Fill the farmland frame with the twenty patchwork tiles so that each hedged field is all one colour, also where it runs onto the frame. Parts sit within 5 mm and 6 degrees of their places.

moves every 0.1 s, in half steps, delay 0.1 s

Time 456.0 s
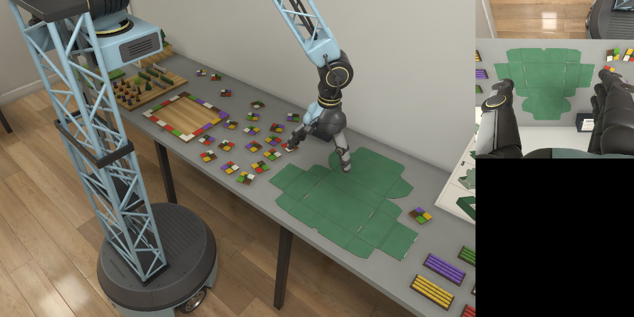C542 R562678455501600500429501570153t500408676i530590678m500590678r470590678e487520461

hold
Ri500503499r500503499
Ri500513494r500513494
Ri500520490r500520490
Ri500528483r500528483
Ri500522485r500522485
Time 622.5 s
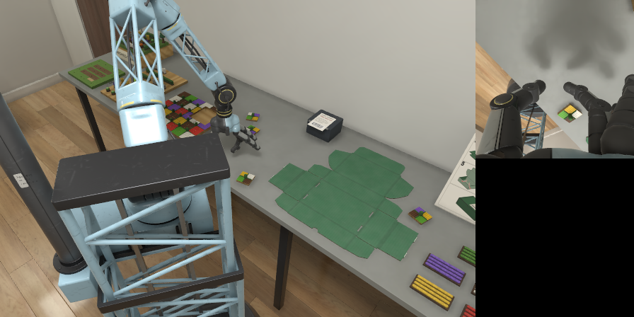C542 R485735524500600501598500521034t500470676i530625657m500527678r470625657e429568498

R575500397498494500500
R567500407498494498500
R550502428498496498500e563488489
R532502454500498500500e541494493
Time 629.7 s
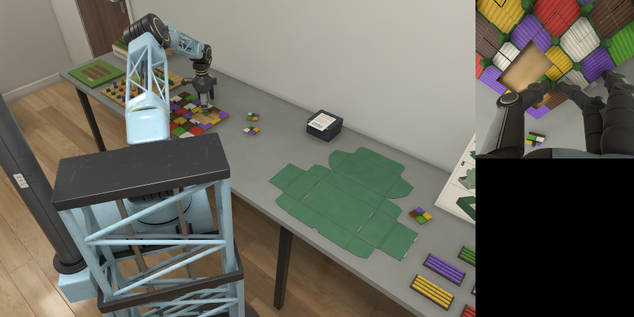C542 R454741617500600499495501600013t500479676i530595676m500515678r470595676e427614522

R500482500t500491499i500515492m500509500r500515492
R500480500t500490499i500517491m500510500r500520488
R504484499t500494500i500516490r500520487
R518484497500508500500i500514490r500516489
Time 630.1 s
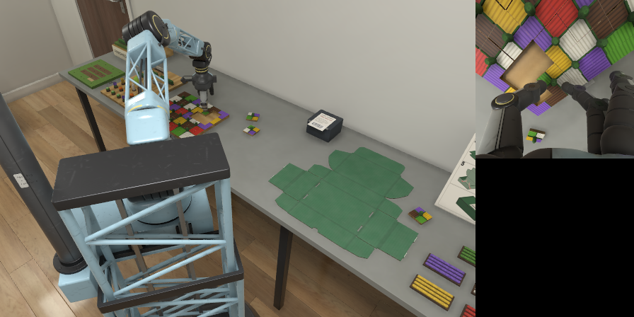C542 R454737617500600500495500600030t500471675i530609669m500524678r470610668e427612521

R539484493500520500500i500512491m500502500r500511492e508492499
R571490485500538500500i500510492r500506495e518494501
R596496481500554500500r500503498e531498505
R618500477500564500500r500501499e544500506
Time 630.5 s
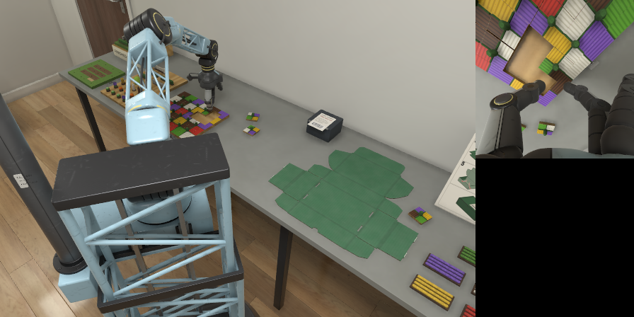C542 R464735615500600500515500599034t500470676i530623659m500527678r470623659e429610521

R629500473500570500500e550504507
R631500472500572500500i500501499e554508508
R629500473500570500500e556512508
R623500474500566500500e554514507
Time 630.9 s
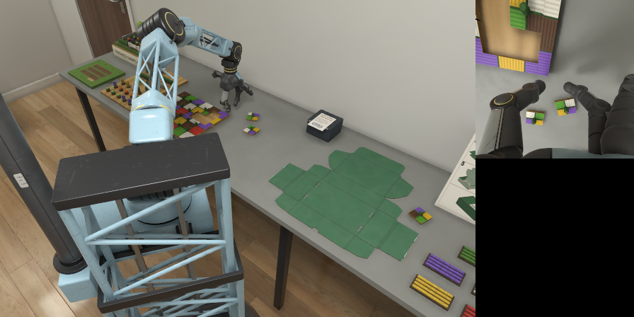C542 R490735610500600500561500580034t500470676i530624658m500527678r470624657e439611522

R611502476500560500500
R583498485500546498500i500502498
R555500490500530498500
R525500493500514498500
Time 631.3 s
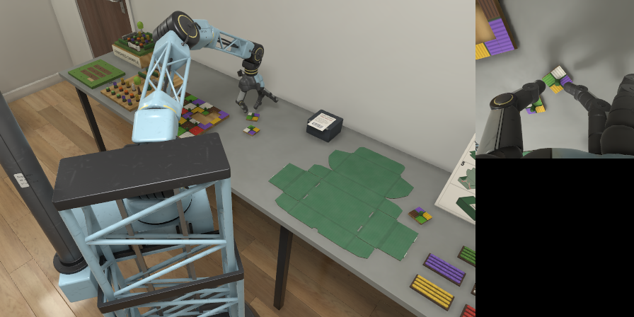C542 R511735606499600500586501551034t500470676i530623658m500527678r470624657e450614523

hold
R500500500502500500500
hold
R500500500500500500500
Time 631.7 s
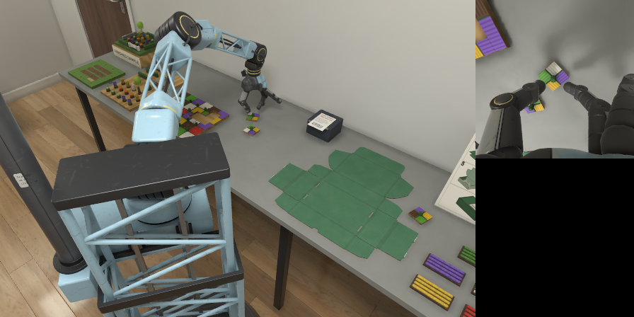C542 R513735606500600500588500547034t500470676i530623659m500527678r470624657e451614523

hold
hold
R498510498t500502500i500502498m500499500
R496520499500498500500t500505500m500496500
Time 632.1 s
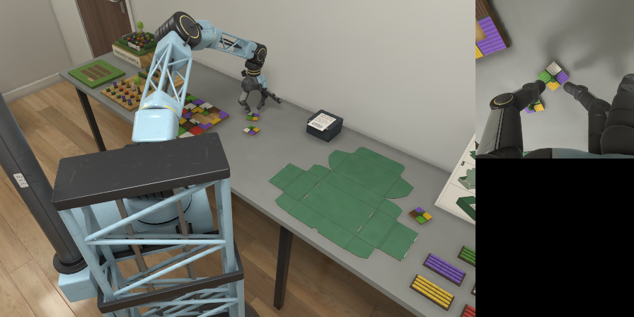C542 R513735606500600500588500547034t500470676i530623659m500527678r470624657e451614523

R496530499
R496528501t500505500m500496500
R498524500t500505500m500496500
R498516500t500505500m500496500
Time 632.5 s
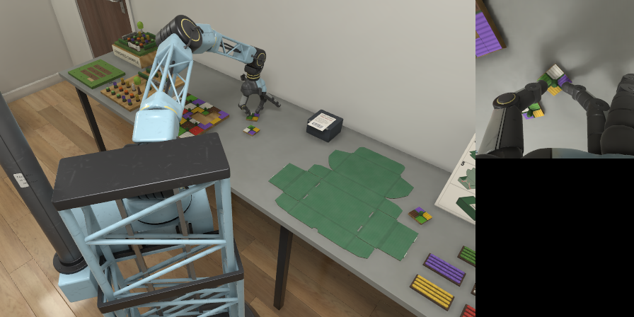C542 R512741605500600500588500548025t500475676i530622659m500523678r470624657e452617524

Rt500505500m500496500
R500502500t500505500m500496500
Rt500505500m500496500
Rt500505500m500496500
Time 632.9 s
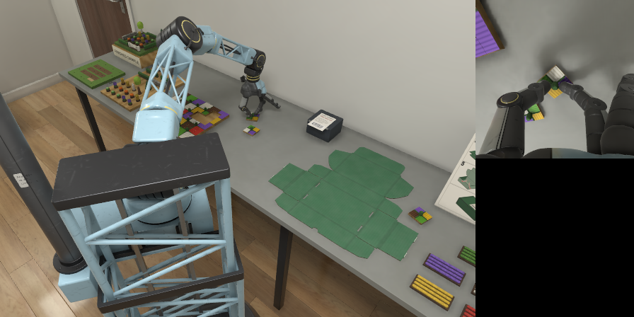C542 R512742606500600500588500548015t500481676i530622659m500519678r470624657e452618524

R502500500t500505500m500496500
R502496500t500501500m500498500
R500488500t500503498i500501499m500494497r500498502
R498476500500496500500t500505497i500497502m500489495r500494505
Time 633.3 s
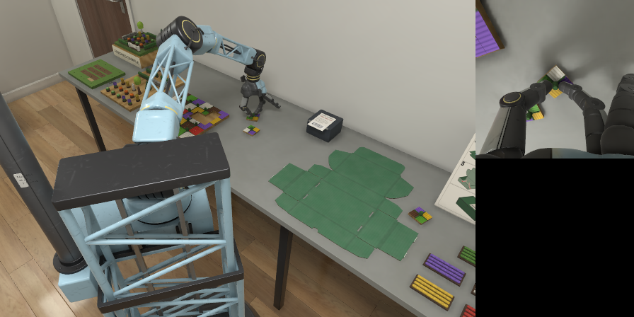C542 R512742605500600500588500548011t500483676i530622659m500517679r470624657e452618524

R488458500500486500500t500507497i500493506m500488495r500493506
R476448500500472500500i500492506r500492506e478462490
R455458500500452500500i500494504r500492506
R439480501500434500500i500495503r500492506
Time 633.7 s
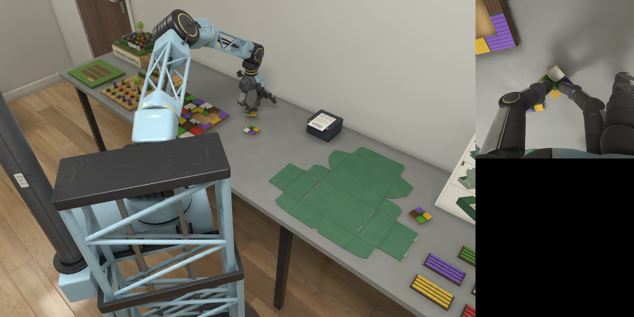C542 R510735606500600500583500556009t500483675i530614666m500516677r470618663e450612523

R431494500500420500500i500493504r500492505
R425498501498414500500i500492505r500492505
R423500500498414500500i500492505r500492505
R423500502500414500500i500493504r500492505e476474490
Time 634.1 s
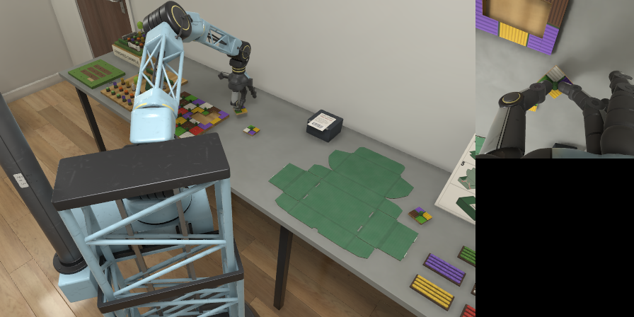C542 R496732606500600500542500591009t500483675i530606671m500516677r470607670e445605520

R423500500500412502500e478476490
R421498500500412502500
R423498500500412500500
R425500499498412500500
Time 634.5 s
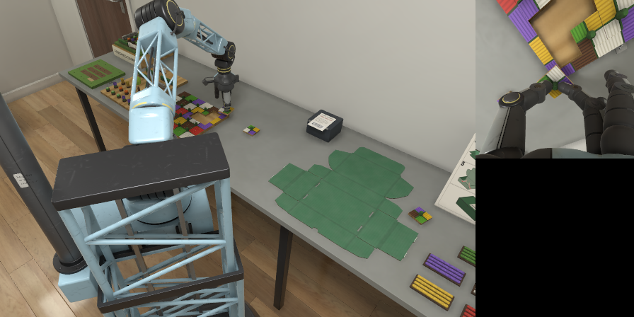C542 R478732606500600500473500596009t500483675i530599675m500516677r470600675e440599518

R423500502498412500500t500507497i500498501
R423500502500414502500e488484492
R423498500500414502500
R423498500500414502500
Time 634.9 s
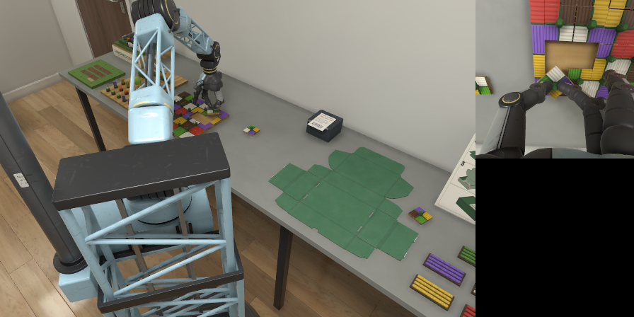C542 R462732606500600500421500561009t500483675i530598675m500516677r470600675e438595516

R427502501500416500500
R433508502500424500500
R447514501500442502500
R465518500500462502500
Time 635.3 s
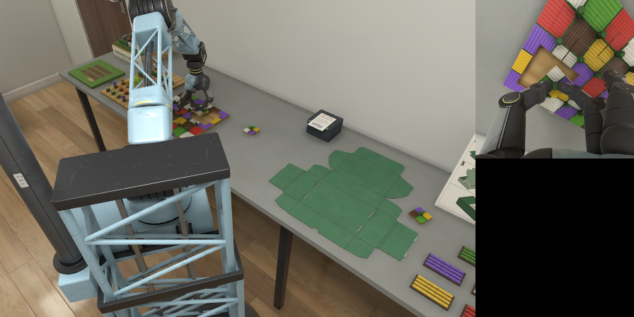C542 R447733606500600500400500508009t500483675i530598675m500516677r470600675e437593515

R486518499500482500500
R494512499500494500500
hold
hold
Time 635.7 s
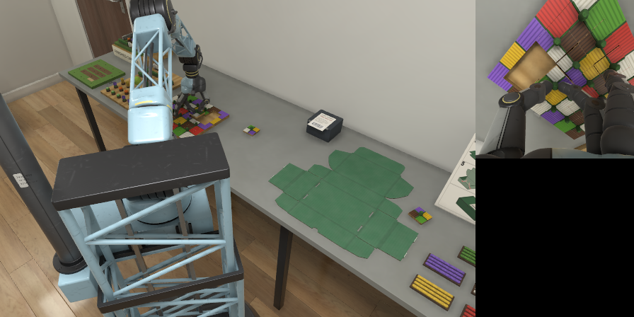C542 R444736606500600500400500495009t500483675i530598675m500516677r470600675e436595516

hold
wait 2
R502504500
R502510498500498500500
R502516498
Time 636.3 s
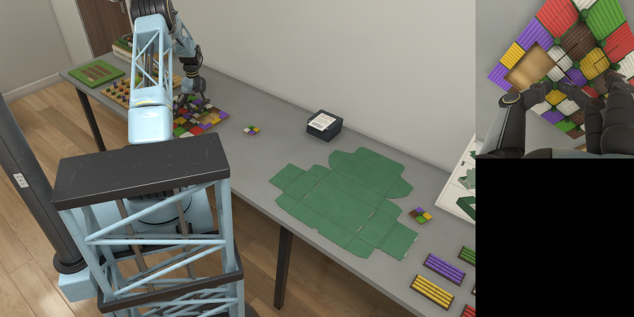C542 R444736606500600500400500496009t500483675i530598675m500516677r470600675e437595516

R502516500
R500514500
R500512500
R496510503e491510504
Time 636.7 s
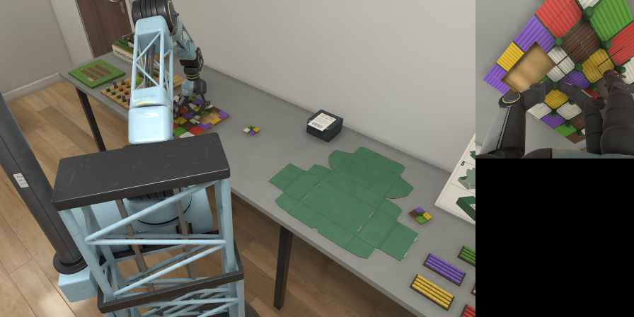C542 R445740606500600500400500495009t500483675i530598675m500516677r470600675e437597517

R495506505
hold
R498502502
hold
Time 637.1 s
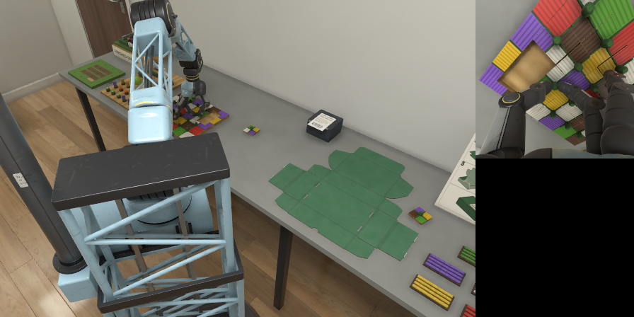C542 R444741606500600500400500495009t500483675i530598675m500516677r470600675e436599518

hold
R498500500t500505498m500492497
Rt500502499m500497499
Rt500499500m500501500
hold
R500496502t500499500m500501500
R500494502t500499500m500501500
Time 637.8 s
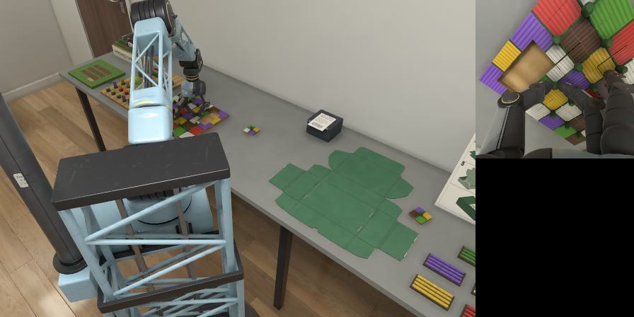C542 R444741606500600500400500495012t500482675i530598675m500517678r470600675e436599517

R500488500t500497500m500503500
R500482498t500492500i500509495m500507500r500508495
R500480498t500490500i500516491m500509500r500514491
R504482497500502500500i500516490r500519487
